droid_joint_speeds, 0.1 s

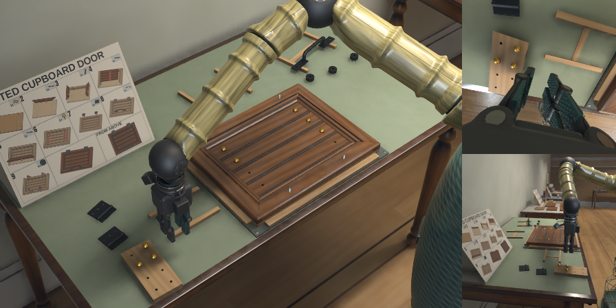R joints 111 12 57 93 -68 -62 -80, 737 91 92, 0 0 -100, -51 -86 1, 28. Torso joints 609. Base. Camera 200 982 1361, 29 -65 -70, -91 -41 1

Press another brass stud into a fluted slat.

[-0.13, -0.30, 0.08, -0.41, 0.08, -0.08, -0.06, 0.75, -0.003, 0.000, 0.000, 0.00]
